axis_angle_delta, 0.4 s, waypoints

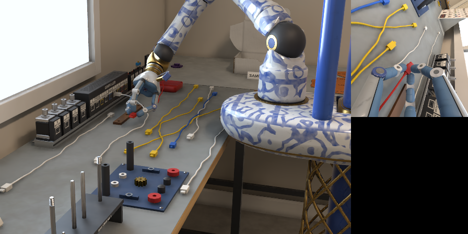R 495 77 55, 10 81 -57, 89 18 41, 13, tips 0 -16 146, 10 6 144, -12 10 146. Base. Camera -40 1513 527, 26 -92 -31, -96 -28 2

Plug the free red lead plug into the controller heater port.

position: 0.8 -2.9 1.0; rotation: 0.22 -0.04 -0.97 9.9; gripper: 0.0; thumb: 0.0 0.5 -0.2; index: -0.2 -0.1 -0.1; middle: 0.5 -0.5 -0.3
base: 0.0 0.0 0.0
